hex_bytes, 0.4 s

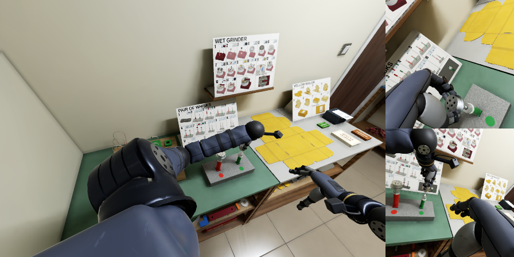R 360 491 240, -24 93 27, 19 -23 95, 96, tips 15 -12 123, 21 106 124, 4 106 125, -13 107 122, -28 104 102. L 264 570 510, 0 100 0, -16 0 -99, 25, tips 15 -24 124, 23 -64 126, 5 -64 125, -10 -43 56, -22 -41 51. Base. Head 61 42. Camera 770, 0 67 75, 100 0 0

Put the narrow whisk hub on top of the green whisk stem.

8008008008008008000008008008008008008008008008008008008008008008008017FD860800800800E4D800800800800800800800800800800800800800800800800800800800800
